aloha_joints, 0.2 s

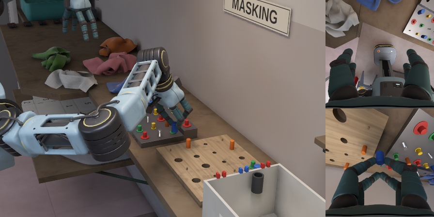R joints 127 72 -109 107 -89 80 122, 521 -346 93, 44 1 -90, -3 100 -1, 13, tips 19 -14 131, 19 15 131, -19 6 128, -19 -6 128. L joints 148 5 -134 51 -27 107 -59, 486 103 271, 0 0 -100, 0 -100 0, 112, tips 19 66 131, 19 -66 131, -19 -66 131, -19 66 131. Torso joints 473. Base. Camera -342 -1242 667, 61 68 -40, 75 -67 0
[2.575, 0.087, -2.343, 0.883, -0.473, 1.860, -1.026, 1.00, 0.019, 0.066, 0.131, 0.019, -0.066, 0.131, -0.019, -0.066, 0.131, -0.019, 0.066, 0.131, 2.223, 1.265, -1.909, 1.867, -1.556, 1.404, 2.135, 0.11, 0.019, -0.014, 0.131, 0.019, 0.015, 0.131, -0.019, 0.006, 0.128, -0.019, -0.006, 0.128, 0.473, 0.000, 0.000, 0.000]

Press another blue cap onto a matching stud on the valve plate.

[2.575, 0.087, -2.343, 0.883, -0.473, 1.859, -1.026, 1.00, 0.019, 0.066, 0.131, 0.019, -0.066, 0.131, -0.019, -0.066, 0.131, -0.019, 0.066, 0.131, 2.217, 1.174, -1.921, 1.914, -1.508, 1.338, 2.153, 0.01, 0.019, -0.002, 0.126, 0.019, -0.003, 0.123, -0.019, -0.001, 0.124, -0.019, 0.001, 0.124, 0.473, 0.000, 0.000, 0.000]
